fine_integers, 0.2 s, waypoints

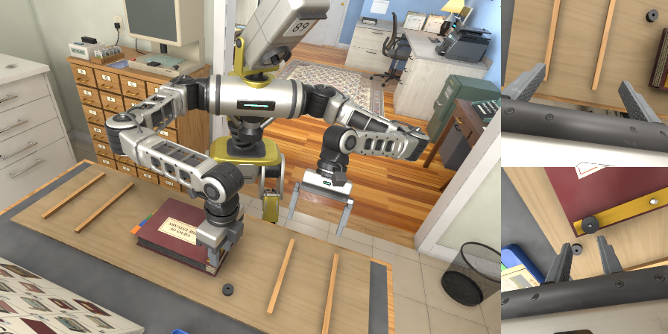R 518 -97 90, 0 0 -100, -85 53 0, 38. L 457 131 128, 40 -18 -90, -42 -91 0, 110. Base. Camera 911 -102 626, -80 11 -59, 7 99 9
51811,-9664,9020,-15202,27490,60,3816,45710,13057,12842,29013,-6398,6693,10979,0,0,0

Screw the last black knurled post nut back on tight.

52719,-9277,9120,-20797,23554,59,3816,45723,12976,12798,29030,-6470,6688,10979,2,3,4
